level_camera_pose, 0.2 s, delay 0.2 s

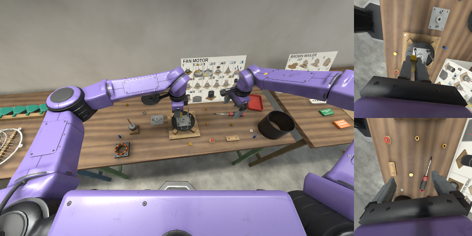R 294 539 405, 0 100 -1, -30 1 95, 94. L 0 509 352, -1 100 0, -6 0 100, 15. Base. Head 0 57. Camera 714, 0 84 54, 100 0 0
R573635351500600499470501595094 L500627338499600500494500600015 B500500500 E500500

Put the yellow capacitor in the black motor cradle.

R576636353500600499474501597094 L508646336500600500488500599000 E500499
